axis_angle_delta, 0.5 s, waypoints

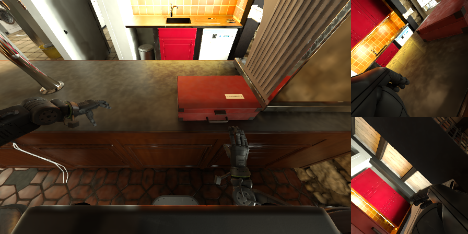R 361 -219 117, 96 0 -29, 29 0 96, 81, tips 12 -10 103, 17 89 104, 4 89 105, -11 90 102, -24 88 86. L 468 342 133, 16 -7 -98, -90 41 -17, 81, tips 12 11 103, 18 -88 105, 3 -90 105, -10 -90 102, -23 -87 86. Base. Head 0 52. Camera 127 1 557, 62 0 -79, 0 -100 0

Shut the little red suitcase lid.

done
